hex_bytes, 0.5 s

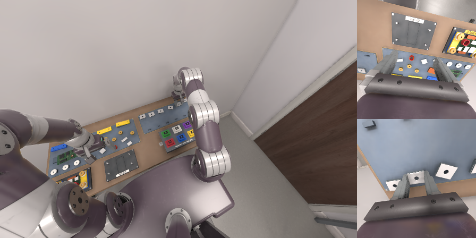R 2 725 617, 0 100 0, -90 0 -43, 39. L -366 579 187, 0 100 0, -90 0 -43, 94. Base. Camera 743, 0 84 55, 100 0 0

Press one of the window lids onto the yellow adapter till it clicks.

8E981E762800800800B32800800800800800800000800800800
